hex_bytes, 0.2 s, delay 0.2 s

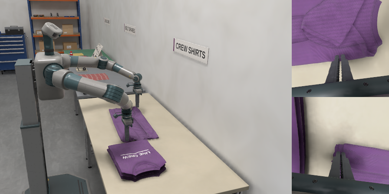R -123 931 1751, 0 100 0, -32 0 95, 4. L -64 877 2277, 0 100 0, -32 0 95, 7. Base. Camera 1750, 0 33 94, 100 -1 0

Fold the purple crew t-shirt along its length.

800800800800800800F28800800800800800800EF2800800800
